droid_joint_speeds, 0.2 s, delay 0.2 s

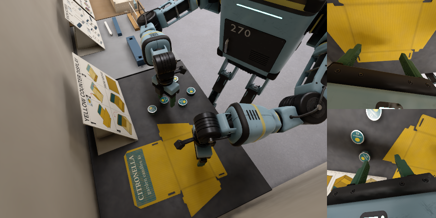R joints 88 30 -73 94 -108 97 -118, 505 -139 926, 1 1 -100, 4 100 1, 65. L joints 85 12 -65 59 63 -94 -3, 591 100 884, -4 -4 -100, -70 -71 5, 98. Torso joints 466. Base. Camera 856 197 1551, -40 -41 -82, -67 74 -4

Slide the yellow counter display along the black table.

[0.00, 0.01, 0.00, 0.04, 0.00, 0.01, 0.02, 0.41, -0.01, 0.02, 0.00, 0.07, 0.00, -0.01, 0.03, 0.11, 0.000, 0.114, -0.062, 0.48]
